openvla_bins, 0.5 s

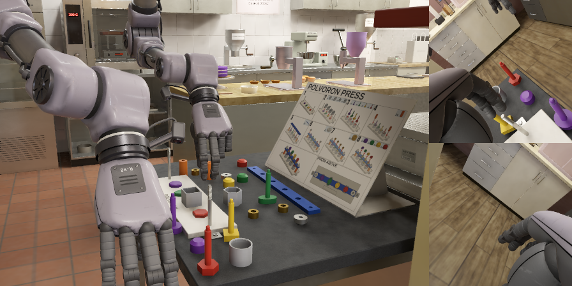R -75 156 482, 0 97 25, 37 23 -90, 96, tips 15 -12 123, 26 105 124, 5 106 125, -16 106 122, -40 102 103. L -22 52 866, 0 97 25, -24 -24 94, 62, tips 15 -8 125, 24 -85 126, 5 -86 126, -11 -40 66, -27 -38 59. Base. Camera 397, 0 -97 -25

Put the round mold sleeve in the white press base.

128 128 128 128 128 128 255 128 128 128 128 128 128 128 128 128 128 128 128 128 128 128 164 157 52 129 166 138 166 128 128 128 128 128 128 128 128 128 128 128 128 128 128 128 128 128 128
